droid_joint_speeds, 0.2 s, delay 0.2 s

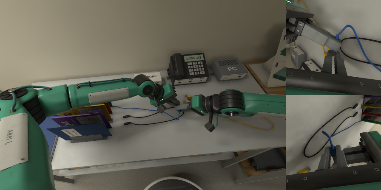R joints 54 46 -82 122 -135 40 -89, 492 -31 86, 34 67 -66, 0 70 71, 14. L joints 75 35 -99 105 93 -34 61, 523 -23 89, 0 -71 -71, -1 71 -71, 7. Torso joints 612. Base. Camera 178 134 643, 59 -1 -80, -8 -100 -5

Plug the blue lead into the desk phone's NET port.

[0.00, 0.00, 0.00, 0.00, 0.00, 0.00, 0.00, 1.00, 0.00, 0.00, 0.00, -0.01, 0.01, -0.01, -0.01, 0.77, 0.000, 0.000, 0.000, 0.00]
